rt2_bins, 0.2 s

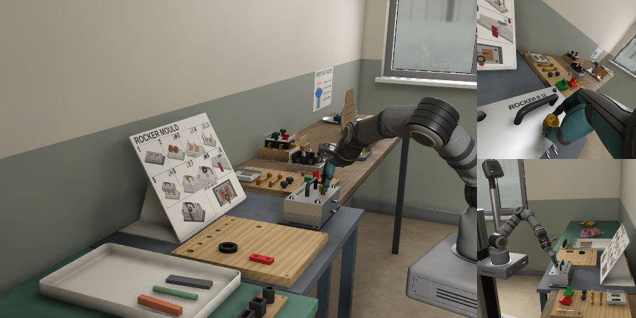R 523 -35 76, 23 16 -96, 61 -79 1, 10, tips 12 23 104, 13 56 105, 5 37 53. Base. Camera -260 1368 557, 60 -76 -25, -78 -62 2

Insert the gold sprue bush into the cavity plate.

0 129 128 125 128 128 128 255 128 128 128 128 128 128 128 128 128 128 128 128
